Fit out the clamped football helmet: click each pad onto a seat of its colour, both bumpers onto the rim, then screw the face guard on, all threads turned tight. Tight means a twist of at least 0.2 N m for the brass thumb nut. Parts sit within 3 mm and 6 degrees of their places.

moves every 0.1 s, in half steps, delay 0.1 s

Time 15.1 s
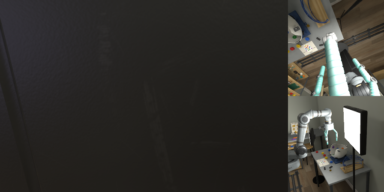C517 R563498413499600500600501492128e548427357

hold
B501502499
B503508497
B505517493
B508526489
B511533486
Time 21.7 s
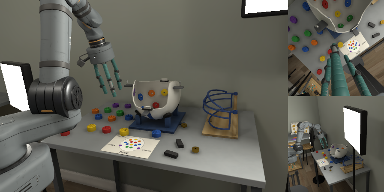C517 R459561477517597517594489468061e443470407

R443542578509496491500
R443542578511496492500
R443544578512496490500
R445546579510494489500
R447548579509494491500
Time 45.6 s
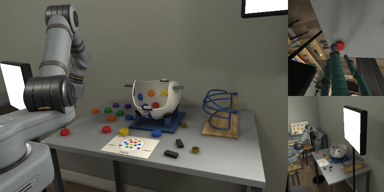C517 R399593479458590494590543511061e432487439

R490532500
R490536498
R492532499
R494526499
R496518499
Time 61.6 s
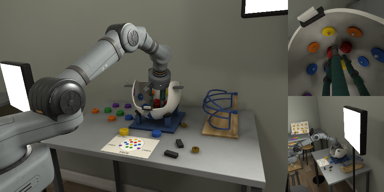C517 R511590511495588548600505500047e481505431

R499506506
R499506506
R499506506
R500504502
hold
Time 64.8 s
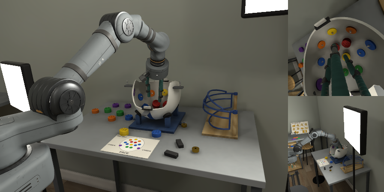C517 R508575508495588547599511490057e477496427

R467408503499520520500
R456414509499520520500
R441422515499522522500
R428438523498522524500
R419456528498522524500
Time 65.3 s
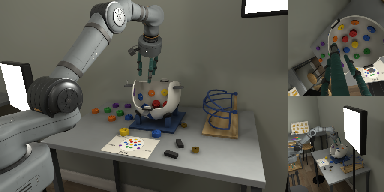C517 R498550509488587549591529471061e471489426

R414484535499524522500
R411512537499522522500
R417536540501520522500e468492509
R425548539501520520500e474498510
R431556538499518518500
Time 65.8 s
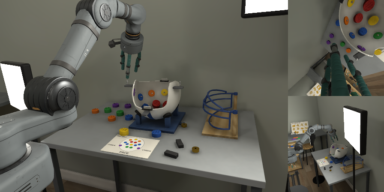C517 R474548519480584551574547452061e461485429

R431560540500516516500
R433564540500516516500
R437566539500516516500
R441568539500516516500
R443570542500514516500
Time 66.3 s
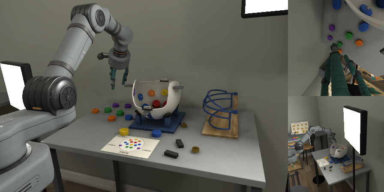C517 R456565530475581554557557441061e454489437

R447574542500514514500
R453574541498514514500
R462570535498512512500
R473562530500510510500
R484548522501506506500
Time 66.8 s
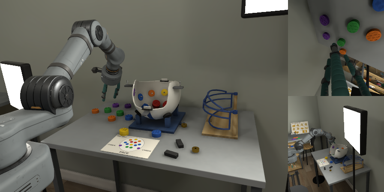C517 R442585541471578555540562433061e449501449

R492534515501504504500
R497518508
hold
hold
R500500498500500500500
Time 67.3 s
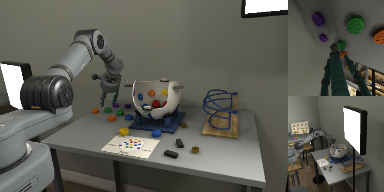C517 R439593544470577557535564432061e448507453

R500504500
R499516506
R496528512
R494534513
R494532511
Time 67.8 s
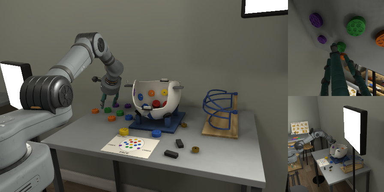C517 R439597546470577557535564431061e448510454

R497524508
R499516506
R499510504
R500506502500500500482
hold
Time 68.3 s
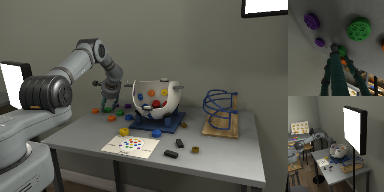C517 R438602548470577557535564432061e448515456

R498502500
hold
hold
R500502500
hold
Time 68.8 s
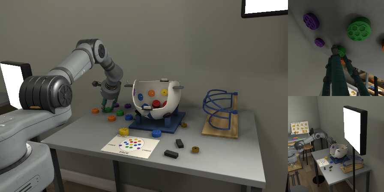C517 R438602548470577557535564432047e448516456

R500502500500500500505
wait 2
R503484496
R507464491498502502500
R517442482493508503500
R526430474491514505500
R535422467487518506500
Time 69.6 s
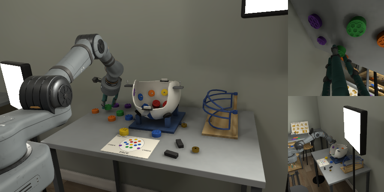C517 R439597546471577556533564430047e448509454

R545418460485518508500
R551420457485520508500
R555422456487522506500
R557424456487522506500
R560426455487522506500
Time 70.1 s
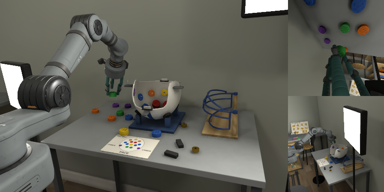C517 R452574535476582552514556418047e450494444

R562428455487522506500
R564430453485524506500
R568432452485524506500
R570436452487526506500
R575444449487528506500
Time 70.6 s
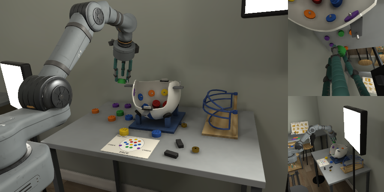C517 R469554522482587546492546411047e455487436

R577456445487528506500
R581476446485530508500
R584500444483532507500
R577530449483532505500
R566556456483532505500
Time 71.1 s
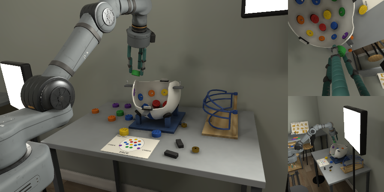C517 R490545507488592538465532412047e464489432

R550576465481530505500
R541590472479530505500
R528598474479528503500
R520598477480528501500
R507590479482526501500
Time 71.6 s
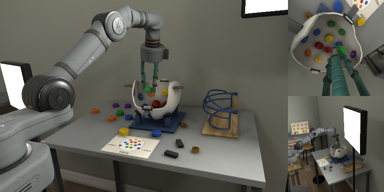C517 R503566497492597524439514422047e471496434

R499580480484522502500
R491558482488516500500
R488538486492512499500
R491518493
hold
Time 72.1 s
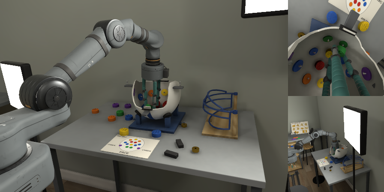C517 R503585492493599512426504433047e470501438

R500500500
hold
hold
R496504497
R493508495
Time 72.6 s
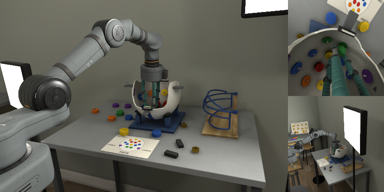C517 R502586491494599512425503434047e469501439

R493510495
R492508497
R494506497
R496506497
R496508497
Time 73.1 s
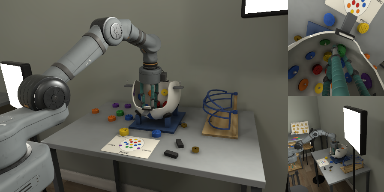C517 R500589490494599512425504434047e468499438

R496508497
hold
R498502500
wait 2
R492510497498500502490
R487518494497500504500
R481526491495500505500
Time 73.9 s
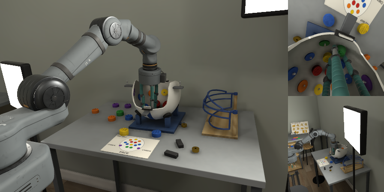C517 R500589490494599512425504434047e468499438

R476534488
R476536488493500505500
R478532488
R485522494495500505500
R492512497498500502506
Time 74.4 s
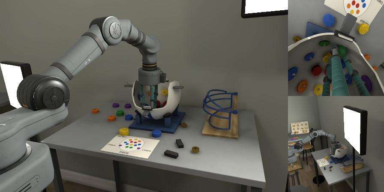C517 R500590490495599512425504434047e467499438

R498504500
R500500500500500500500
R500498500
hold
hold
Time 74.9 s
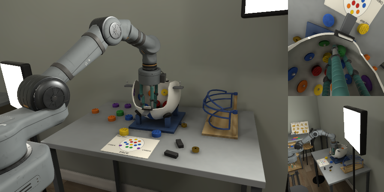C517 R500590490495599512425504434047e467499438

R500500500500500500510
R500500500500500500509
R502492500
R504482501
R508472501
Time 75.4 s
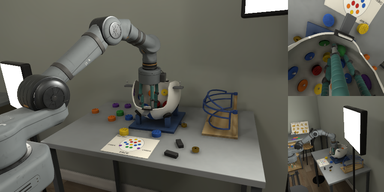C517 R500588490495599512425504434057e467499438

R510460504502498500500
R512442504506488503500
R510426504512480504500
R505412505516474504500
R497404508517470505504
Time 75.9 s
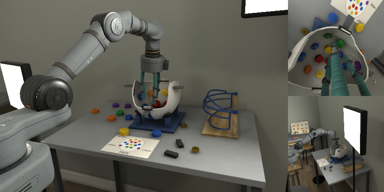C517 R502573491492598517432507427057e469496435

R484408512518468503500
R473418516518468503500
R456432524518468503500
R443444530518468503500
R430458536518468501500
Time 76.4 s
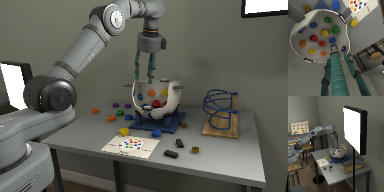C517 R495550496483594530457520412061e471491429

R425470541518470501500
R418484544518470499500
R418500546518470499500
R418514548520470499500
R419526550523470497500
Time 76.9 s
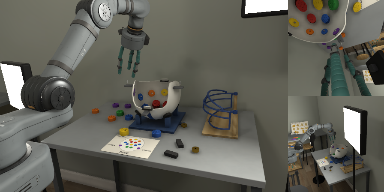C517 R474545508473588540484536408061e461485430

R422538549523472497500
R422546549523472497500
R424552549521474497500e483508518
R426556549521476495500
R430560548523478495500
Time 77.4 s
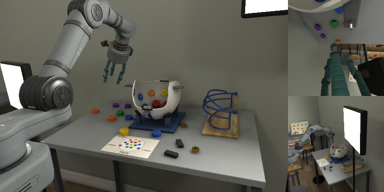C517 R452557522464580548510555417061e454485433

R432562546523478495500
R434566546521480495500
R436568547521482495500
R438572547521482495500
R443572544521484495500
